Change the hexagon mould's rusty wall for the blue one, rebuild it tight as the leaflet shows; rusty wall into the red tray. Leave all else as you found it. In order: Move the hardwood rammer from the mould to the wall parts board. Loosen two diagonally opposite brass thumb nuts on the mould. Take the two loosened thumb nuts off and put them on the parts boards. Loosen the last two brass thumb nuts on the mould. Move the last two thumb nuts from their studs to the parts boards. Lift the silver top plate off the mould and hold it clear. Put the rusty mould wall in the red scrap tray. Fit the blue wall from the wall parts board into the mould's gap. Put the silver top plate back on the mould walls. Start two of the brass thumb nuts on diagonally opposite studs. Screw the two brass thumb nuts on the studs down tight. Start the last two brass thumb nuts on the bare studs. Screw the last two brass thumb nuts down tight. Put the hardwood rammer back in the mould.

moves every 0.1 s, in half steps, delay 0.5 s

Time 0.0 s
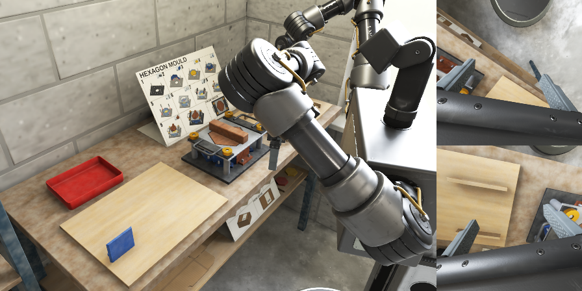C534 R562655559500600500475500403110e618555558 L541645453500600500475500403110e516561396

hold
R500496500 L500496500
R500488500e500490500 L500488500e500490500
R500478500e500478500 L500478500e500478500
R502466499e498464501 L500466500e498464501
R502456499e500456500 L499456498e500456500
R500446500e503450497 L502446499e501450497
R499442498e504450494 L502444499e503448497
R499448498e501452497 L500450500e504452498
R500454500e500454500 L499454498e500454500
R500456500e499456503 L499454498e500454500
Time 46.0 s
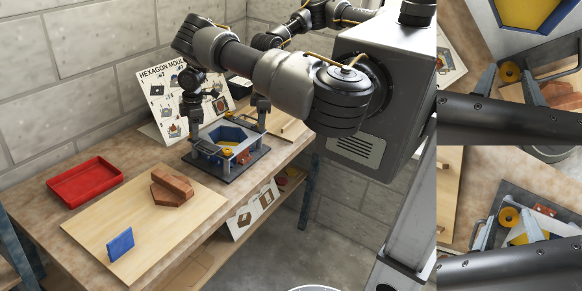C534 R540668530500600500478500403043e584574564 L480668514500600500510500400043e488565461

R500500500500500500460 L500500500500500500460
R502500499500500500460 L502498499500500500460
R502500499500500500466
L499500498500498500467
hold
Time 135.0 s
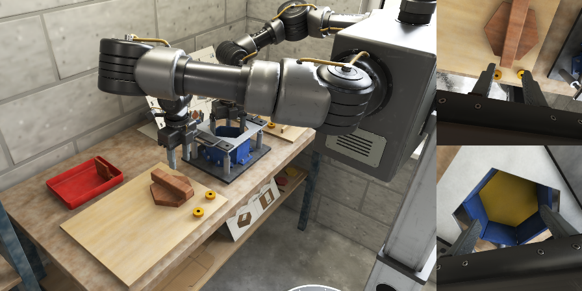C534 R510672522500600500593500537100e561575541 L473657460500600500563500578046e459562407

R503498497
R501498497
R501498497
R502498499
R502498499
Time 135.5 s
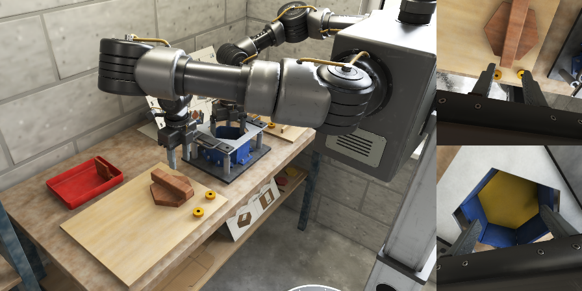C534 R510675522499600500593501537100e562577541 L473657460500600500563500578046e459562407

R502498499
R501498497
R503498497
R503498497
R502498499
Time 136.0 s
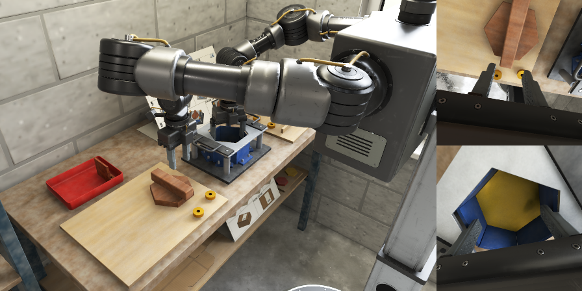C534 R510678522499600500593501537100e561579541 L473658460500600500563500578046e459562407

R502498499
R502498499
R502500499
R502502499
hold
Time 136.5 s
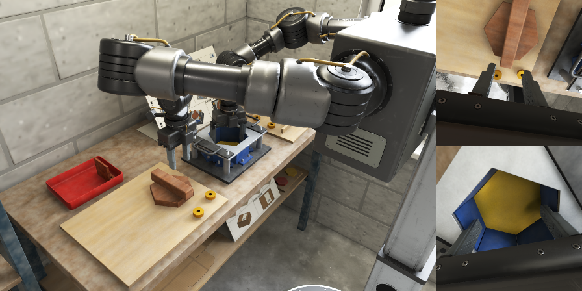C534 R510681522499600500593501537100e561581540 L473658460500600500563500578046e459562407

hold
hold
hold
hold
hold
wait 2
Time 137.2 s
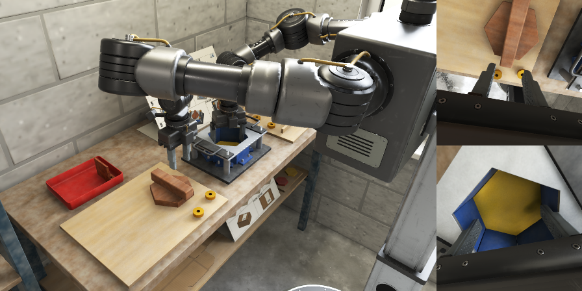C534 R510681522500600500593500537100e561581540 L473657460500600500563500578046e459562407

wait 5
R502502499501500502490
hold
hold
hold
R500486500500500500500e496482500 L511498500
R499464498 L530498501
R500432500 L559500502
R505406502 L585500502
R518392517 L594514503
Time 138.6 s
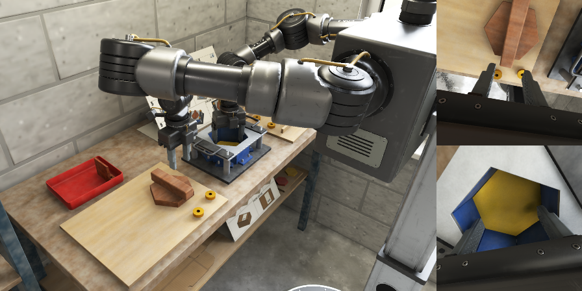C534 R510681522499600500593501537090e561581540 L473657460500600500563500578046e459562407

R535398533 L588536503e513528553
R554422554499500498460 L564566502e512548545
R569450569499500498460 L533586502e510564530
R580478580499500498460 L512586502
R586492584499500498473 L502570499
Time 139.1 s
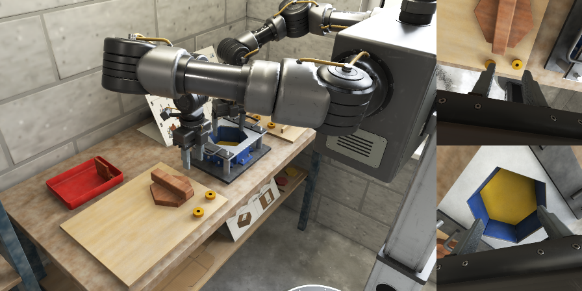C534 R511664523499600500593501537090e563568544 L488658460500600500563500578046e460563413

R588498583 L500542500
R588500583 L500518500
R589502585e591492554
R586504584e593492548 L502500499
R582520579500502500500e588504542
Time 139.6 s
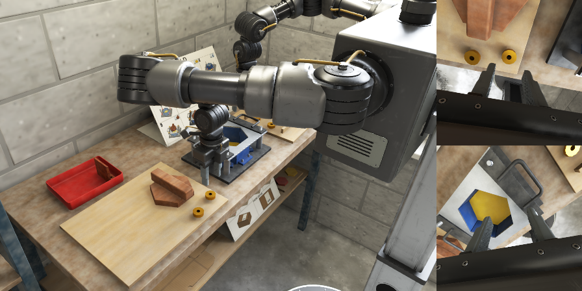C534 R528652540499600500593501537046e580559561 L496676460500600500562500578046e462577420

R574546571e576524534
R558576556
R536596535
R516596517
R504580505
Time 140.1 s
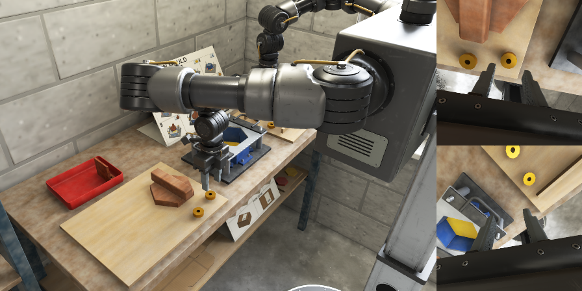C534 R549654560499600500593501537046e603558574 L496678460500600500563500578046e462579420

R500550500
R499522498
hold
hold
hold
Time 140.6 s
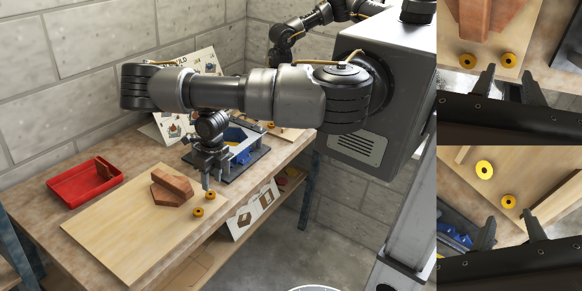C534 R557674568500600500593500536046e608572577 L496678460500600500563500578046e462579420

hold
hold
L498500501
L497502499
L497502499
hold
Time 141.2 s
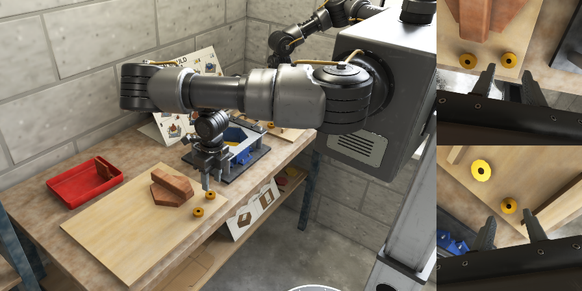C534 R557677568500600500593500536046e608574576 L496678460500600500563500578046e462579420

hold
R500520500 L498518501
R501540502 L498536501
R499556503 L498548501
R497554503 L496546502
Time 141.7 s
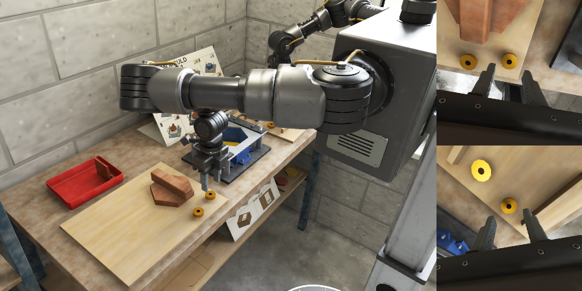C534 R557677568500600500593500536046e608574576 L496679460500600500563500578046e462579420

R498542501 L498536501
R500526500502500499500 L500524500
R500510500 L500510500
hold
L500500500
R500500500500500500460 L500500500500500500460
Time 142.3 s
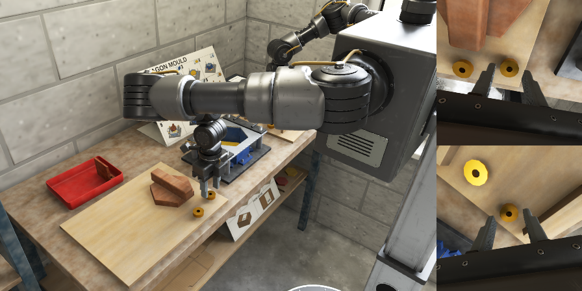C534 R557688569500600500593500536046e606581575 L495688461500600500563500578046e464586420

R500500500500500500460 L502500499500500500460
R500500500500500500460 L502500499500500500460
R500500500500500500490 L502500499500500500463
R499500498500500500490
R499500498500500500490
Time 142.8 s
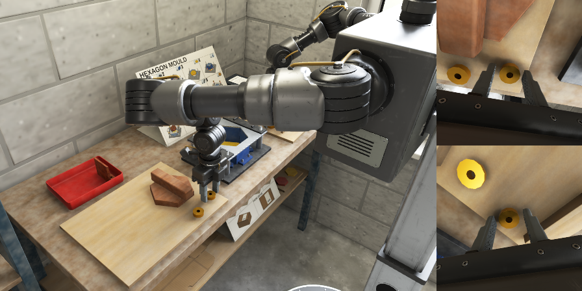C534 R557690569500600501593500536046e605582574 L495690461500600500563500578046e464587420

hold
R500500500
hold
hold
hold
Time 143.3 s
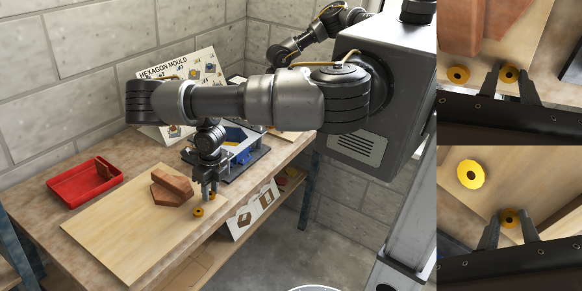C534 R557690569500600501593499536033e605582574 L495690461500600500563500578032e464587420

hold
R500482500 L500484500
R500460500 L500464500
R500426500 L498434501
R501400497498498501500 L500410500
R500382494499486498500 L501394502500494500500
R497382486499470498500 L499388509500484500500
R489400472499436498500e491422495 L491398525500456500500e499420507
R481424458499404498500e480432489 L486412545500426500500e509418527
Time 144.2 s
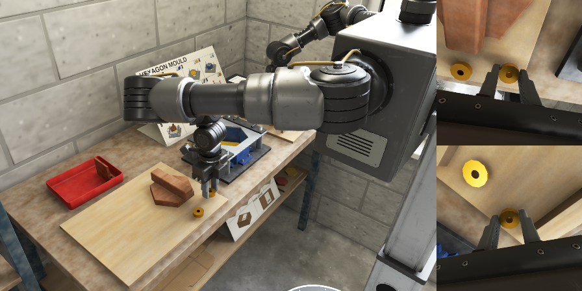C534 R557683569500600501593500536033e606578575 L495684461500600500563500578032e463583420

R478452451499384498500e468448485 L483438559498404501500e516434539
R480472450500382500500e467464483 L481462564497394499500e517464541
R480488450498382501500e465474482 L481482566500390500500e516494539
R477494449500380500500 L481490566500390500500e519492542
R479496448500380500500 L483498563501390502500e524490548
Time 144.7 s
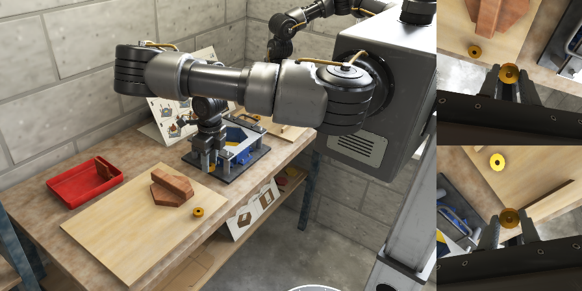C534 R555658564500600501572500569033e607560576 L494659465500600501539499592032e462564420

R479498448500380500500 L481498566501388502500e523498547
R479498448500382500500 L483498565501388502500e523508545
R479500448500382500500 L483500565502390499500e524504544
R480500450500382500500 L481500566502390499500e527504545
R479500448497382499500 L481500564500390500500e530508548
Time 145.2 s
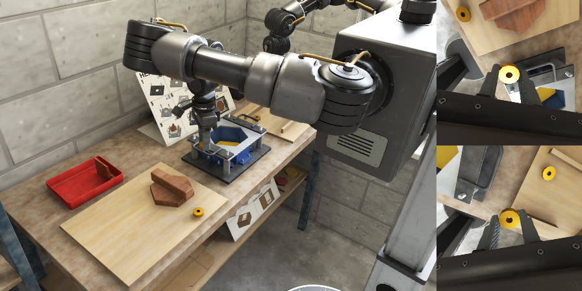C534 R549654551500600501479499598033e598553571 L489654481500600499451500587032e467559431

R480500450499382498500 L481498564501390502500e533508549
R480502452500386500500 L481500566501390502500e536510550
R483506459500406500500 L483502565501390502500
R488508470498430501500 L484504562500396500500
R494504485498462501500 L487506548500416500500
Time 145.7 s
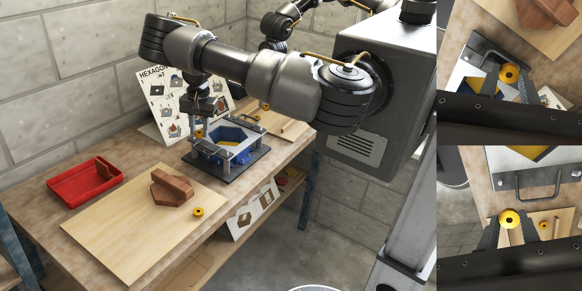C534 R544654539500600500406500535033e588549565 L485654497500600499401501511032e473561443

R498502494 L490508534501440502500
L495506519501468502500
hold
hold
R501498497502500499500
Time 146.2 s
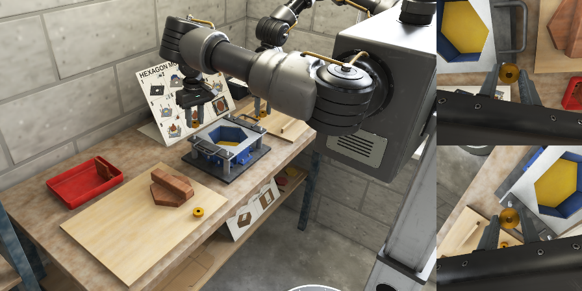C534 R541656530500600499406500466033e581547559 L481655512501600499428500431032e482566455

hold
R500500500
R501510502500490500500 L502508499500490500500
R500528500500470500500 L502526499500472500500
R500540500500458500500 L501542497500460500500
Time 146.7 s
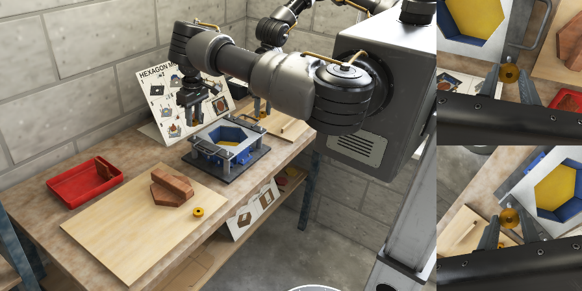C534 R541655530500600500406500465033e580547559 L480656514500600500438500421032e484568457

R498544501500454500500 L501546497503458501500
R500540500500464500500 L499540498503468501500
R500528500 L502528499
R501520497 L502518499500494500500
R502516499 L502516499
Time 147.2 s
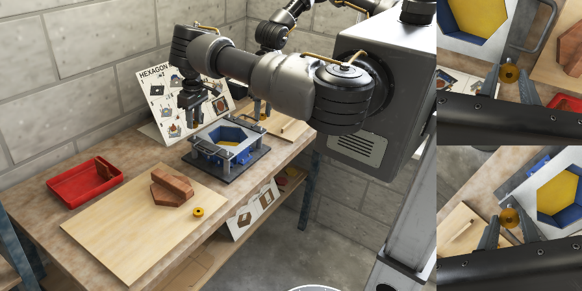C534 R541660530500600500413500450033e579550558 L480660514500600499451500413032e485572457

R502514499 L500512500
L500508500
hold
hold
R500504500500542500500 L500502500500544500500e500486506
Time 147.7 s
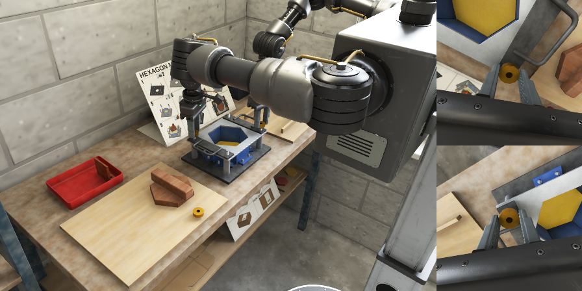C534 R541667530500600500422500437033e577555558 L480667514500600500465500407032e485577457

R500504500500586500500 L500502500500588500500
R500504500500614500500 L500502500500616500500
R500504500500616500500e508522510 L500502500500616500500
R502504499500618500500 L500502500500616500500
R502504499500620500500 L500502500500616500500
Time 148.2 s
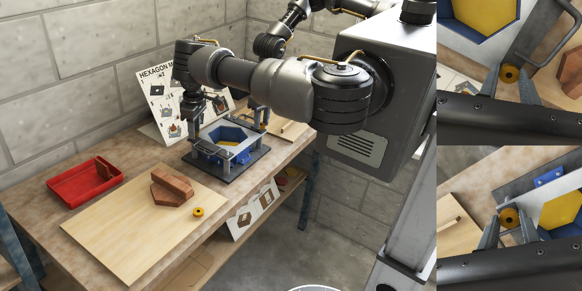C534 R541668530500600500418500443033e577556558 L480668514500600501457500410032e486577457

R502504499500620500500 L502502499500616500500e508470510
R502504499500618500500 L502502499500616500500e506478509
R502504499500616500500 L502502499500616500500e504490505
R502504499500618500500 L502502499500616500500e501504502
R504504498500620500500 L502502499500618500500
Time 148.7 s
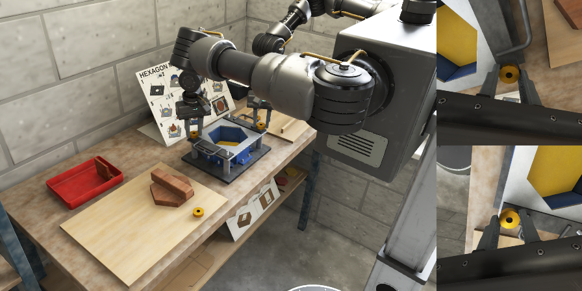C534 R540668530500600500407500536033e579561561 L480668514500600501401500485032e486571459

R504504498500618500500 L504502498500616500500e501500502
R504504498500618500500e509524507 L504502498500618500500e499504503
R504504498500618500500 L504502498500618500500e500506500
R504504498500618500500 L504502498500616500500e501504502
R503504497500620500500 L506502498500616500500e501502502
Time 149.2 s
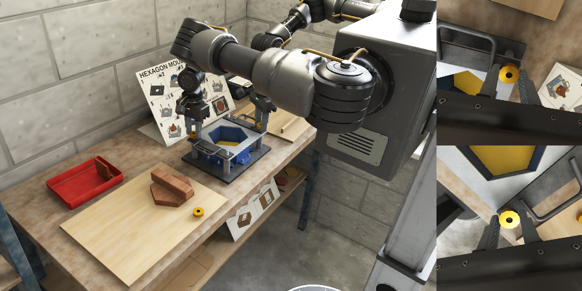C534 R540668530500600500478500598033e581567562 L480668514501600500433500574032e487568460

R503504497498618501500 L506502498500616500500e502500499
R503504497498616501500e506512504 L505502496500616500500e497502499
R503504497500618500500e497502499 L505502496500616500500e497504499
R503504497500616500500 L505502496500616500500e497504499
R503504497498618501500 L503502497498616501500
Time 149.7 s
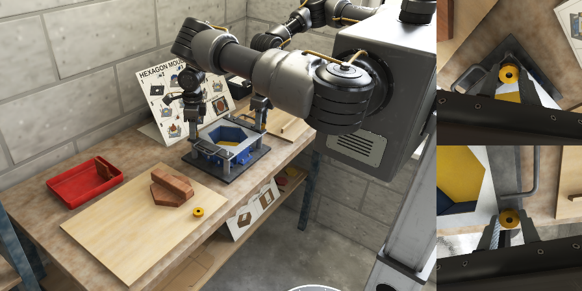C534 R540668531500600500570500572033e583572564 L480668514500600500525500597032e487568460

R501504497498618501500e503502503 L501502497497616499500e506500504
R501504497498618501500 L501502497498616501500e498506501
R500504496500616500500e500504500 L501502497500614500500e496506495
R500504496500618500500e498498501 L501502497500616500500e497502499
R501504497500620500500 L501502497500618500500e498500501
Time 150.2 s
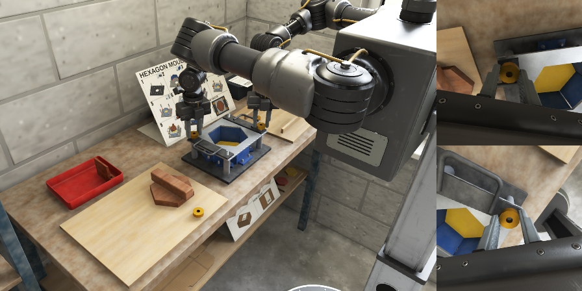C534 R540668531500600500598500482033e584574564 L480668514500600500595500532031e488568460

R501504497500618500500e497506499 L501502497500616500500e500500500
R499504498500618500500e498500501 L501502497500616500500e500500500
R499504498501618502500 L504502498500616500500
R499504498500610500510e503510501 L501502497500610500512
R499504498500574500500 L503502497500574500500
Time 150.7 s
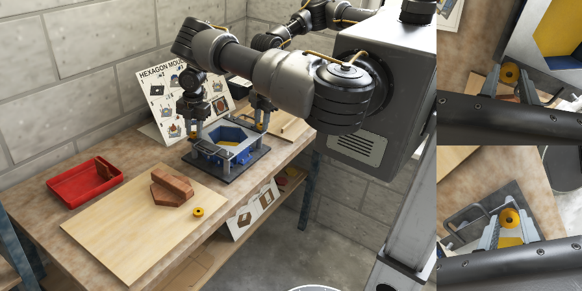C534 R541668530500600500539500408033e584573564 L480668514500600500579501439031e487568460

R500504500500534500500
hold
R502500499500494500500 L498498501500492500500
R502500499500456500500 L499500503500456500500
R500500500500416500500 L501500502500416500500
